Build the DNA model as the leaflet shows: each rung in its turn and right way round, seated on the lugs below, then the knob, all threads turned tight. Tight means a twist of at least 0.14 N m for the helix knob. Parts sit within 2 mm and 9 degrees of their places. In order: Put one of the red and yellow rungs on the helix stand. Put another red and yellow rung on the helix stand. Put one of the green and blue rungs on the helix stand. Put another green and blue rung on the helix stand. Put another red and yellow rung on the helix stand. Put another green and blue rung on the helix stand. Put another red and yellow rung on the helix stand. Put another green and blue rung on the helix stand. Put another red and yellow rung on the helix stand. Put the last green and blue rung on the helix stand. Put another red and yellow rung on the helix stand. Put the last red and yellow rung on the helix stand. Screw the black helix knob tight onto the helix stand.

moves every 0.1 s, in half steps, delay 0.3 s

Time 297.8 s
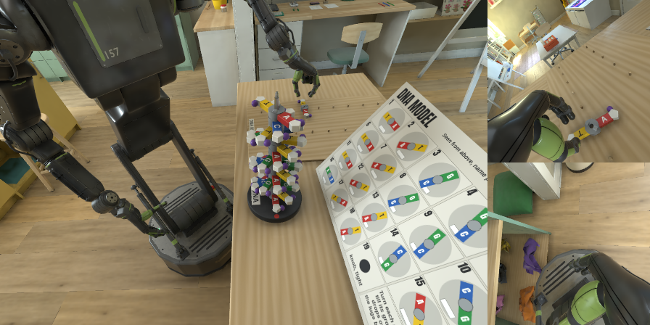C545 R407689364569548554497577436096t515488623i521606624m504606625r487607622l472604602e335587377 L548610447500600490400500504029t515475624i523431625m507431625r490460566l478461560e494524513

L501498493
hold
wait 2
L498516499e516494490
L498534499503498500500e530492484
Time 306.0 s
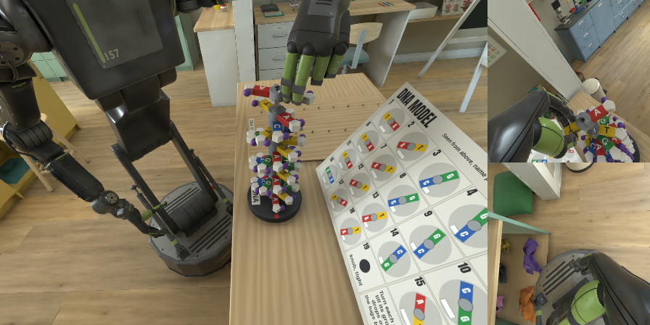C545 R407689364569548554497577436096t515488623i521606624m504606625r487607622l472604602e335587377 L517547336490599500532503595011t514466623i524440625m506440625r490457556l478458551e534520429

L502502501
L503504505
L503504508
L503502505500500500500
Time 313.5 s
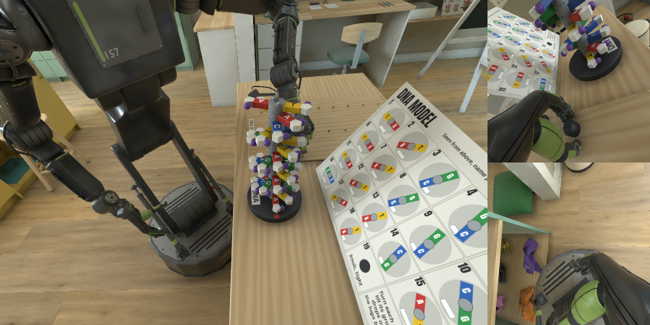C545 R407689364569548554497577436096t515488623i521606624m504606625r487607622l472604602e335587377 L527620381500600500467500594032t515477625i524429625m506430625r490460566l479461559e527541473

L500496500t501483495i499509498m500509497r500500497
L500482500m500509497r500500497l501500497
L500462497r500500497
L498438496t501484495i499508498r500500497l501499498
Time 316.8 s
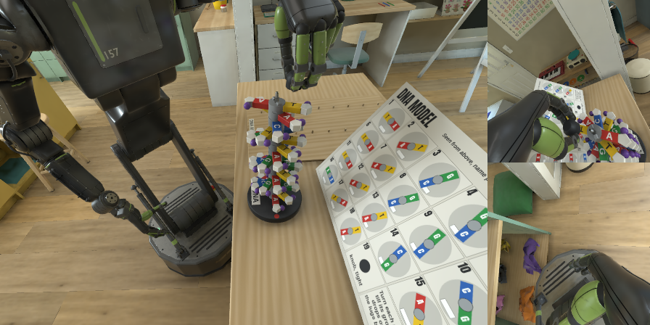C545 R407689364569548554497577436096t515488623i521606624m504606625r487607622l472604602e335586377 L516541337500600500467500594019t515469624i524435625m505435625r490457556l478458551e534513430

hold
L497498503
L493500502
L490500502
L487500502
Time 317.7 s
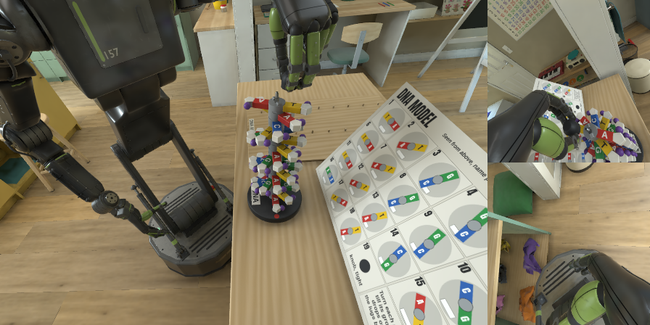C545 R407689364569548554497577436096t515488623i521606624m504606625r487607622l472604602e335586377 L514541338500600500467500594019t515469624i524435625m505435625r490457556l478458551e534513430

L489500504
L490498502
L489498501
L487500502
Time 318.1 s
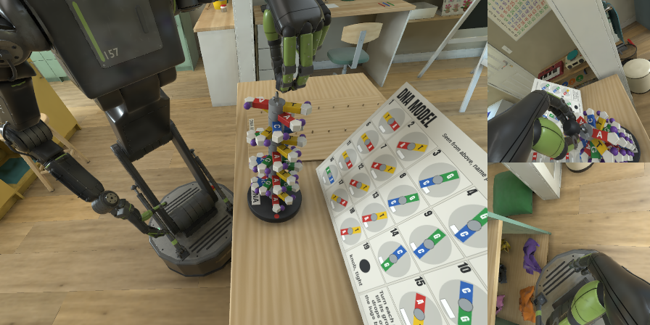C545 R407689364569548554497577436096t515488623i521606624m504606625r487607622l472604602e335586377 L512542339500600500467500594019t515469624i524435625m505435625r490457556l478458551e534513430

L489500504
L490500502
L493500502
L497502500
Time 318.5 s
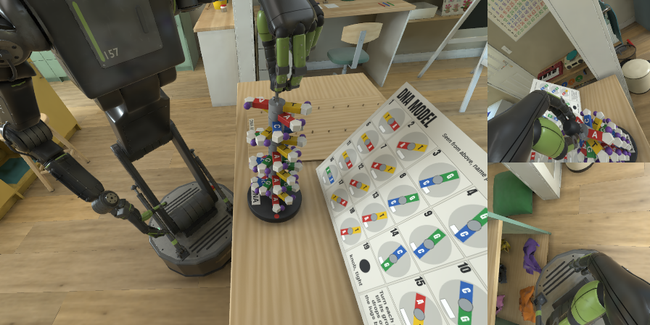C545 R407689364569548554497577436096t515488623i521606624m504606625r487607622l472604602e335586377 L510542339500600500467500594019t515469624i524435625m505435625r490457556l478458551e534513429

L500504500
hold
L503502500
L503502500t500485495m501509496
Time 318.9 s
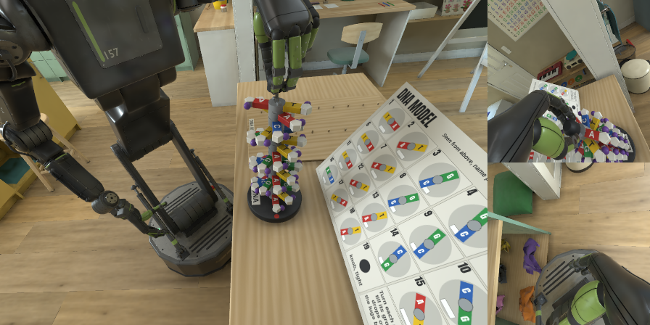C545 R407689364569548554497577436096t515488623i521606624m504606625r487607622l472604602e335586377 L509543339500600500467500594019t515469624i524435625m505435625r490457556l478458551e534513429

L501502498
L498500499
L497500500t501483495
L496500505
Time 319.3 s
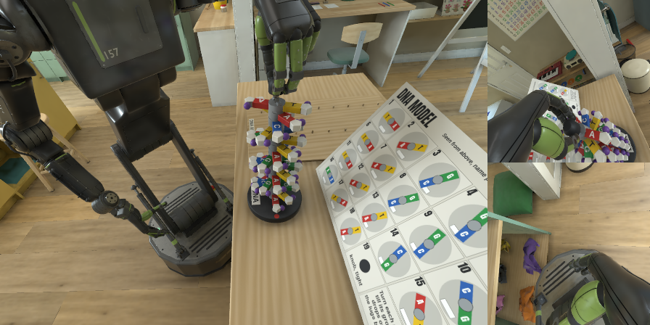C545 R407689364569548554497577436096t515488623i521606624m504606625r487607622l472604602e335586377 L510543339500600500467499594019t515470624i524435625m506435625r490457556l478458551e534514429

L498502506
L500502503
L500502500
hold
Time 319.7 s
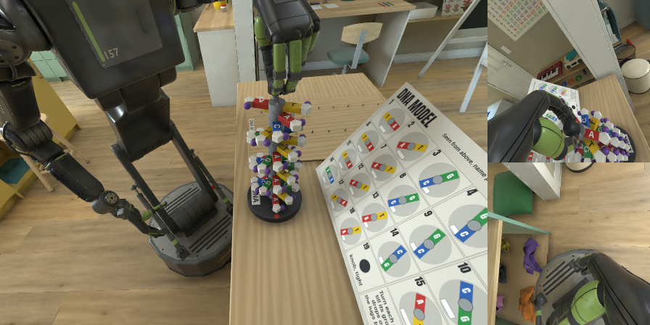C545 R407689364569548554497577436096t515488623i521606624m504606625r487607622l472604602e335586377 L509543339500600500467500594019t515470624i524436625m507435625r490457556l478458551e534514429

Lt502482495
hold
hold
L501502498
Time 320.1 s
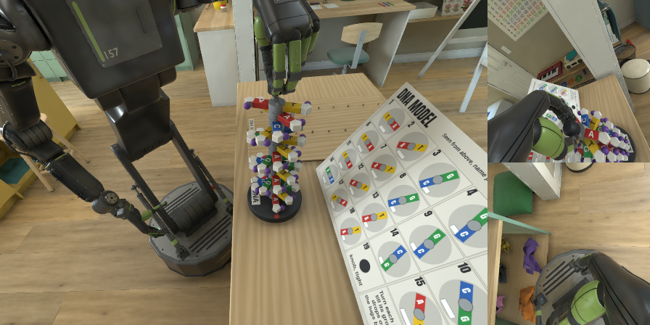C545 R407689364569548554497577436096t515488623i521606624m504606625r487607622l472604602e335586377 L509544339500600500467500594019t515470624i524436625m507435624r490457556l478458551e534514429

L503502497
L503502497
hold
hold
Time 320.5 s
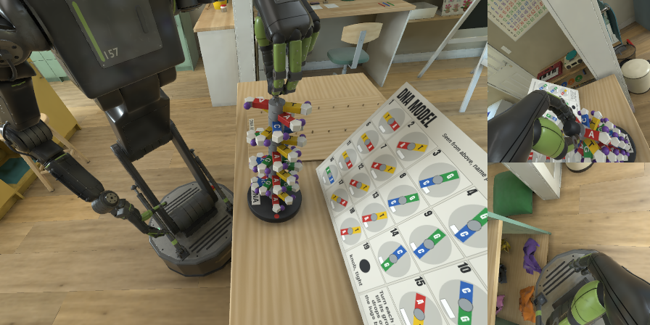C545 R407689364569548554497577436096t515488623i521606624m504606625r487607622l472604602e335586377 L509544339500600500467500594019t515470624i524436625m507435624r490457556l478458551e534514429

hold
L497498500t502483495
L498498499
L498500499
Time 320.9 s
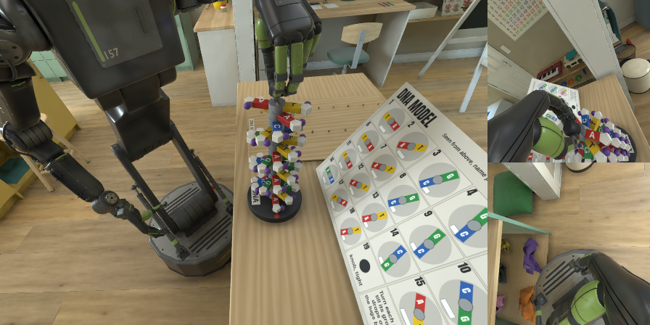C545 R407689364569548554497577436096t515488623i521606624m504606625r487607622l472604602e335586377 L510544338500600500467499594019t515470624i524436625m507435624r490457556l478458551e534514429

L500502500
L502502501
L502502504
hold
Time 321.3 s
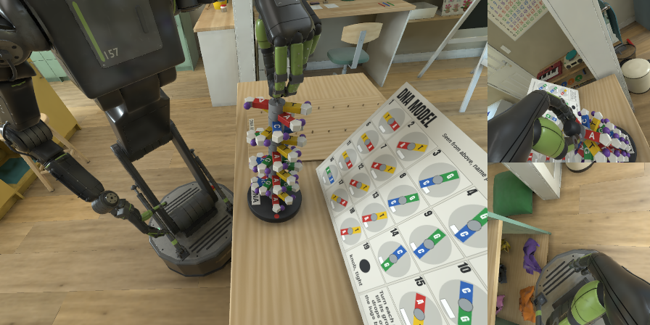C545 R407689364569548554497577436096t515488623i521606624m504606625r487607622l472604602e335586377 L510544338500600500467500594019t515470624i524436625m507435624r490457556l478458551e534514428

L499500502
L499500502
L499502502
Lt501484495i499507498m499508498
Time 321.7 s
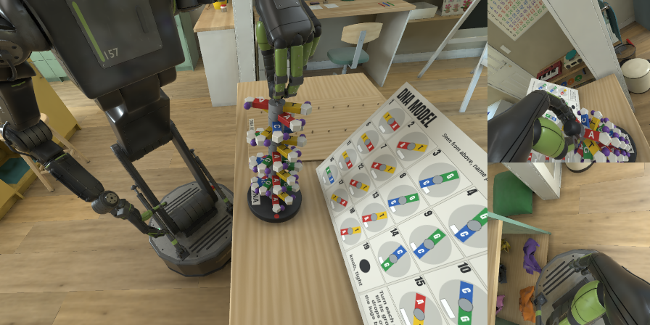C545 R407689364569548554497577436096t515488623i521606624m504606625r487607622l472604602e335586377 L510545338500600500467500594019t516470624i524436625m507435624r490457556l478458551e534515429

hold
L500502500
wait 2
L499502502501518498500t501488497i499505499m500506498
L499500502501542498500t501490497i499504499m500505498
L499502502500566500500t500491497m500504498
L500502503500584500500t499493498i499503499m500503499
L500502503500592500500t499492498
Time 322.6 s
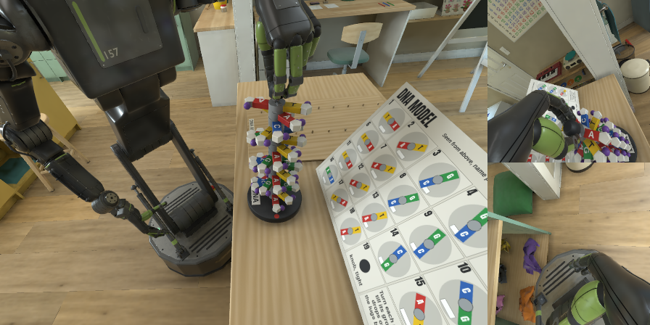C545 R407689364569548554497577436096t515488623i521606624m504606625r487607622l472604602e335586377 L510545338500600500472500596019t516470624i524435625m506435625r490457556l478458551e534515429

L500502500500596500500t499489497i499506498m500506498
L500502500500596500500t499487496i499508498m500507498
L500502500500596500500t499486496
L500502500500596500500t499485495i499508498m500508497
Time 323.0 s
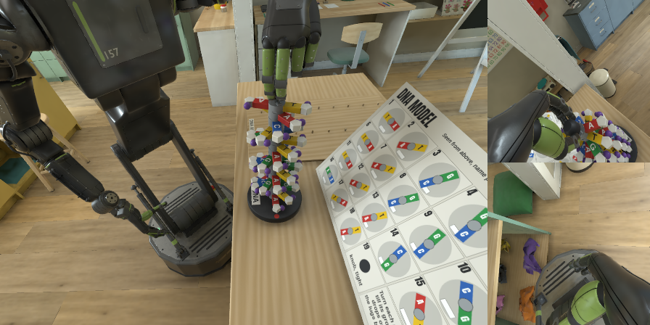C545 R407689364569548554497577436096t515488623i521606624m504606625r487607622l472604602e335586377 L510545338501600500527500596020t517470624i523434625m506435625r490457556l478458551e535520430

L499502502500592500500t499489497i499506499m500506498e478490422
L499502502501576498500t500496499i500502499m500502499
L499500502501552498500t500501500i500498500m500499500
L499500502503508500500t500502500i500497500m500497500
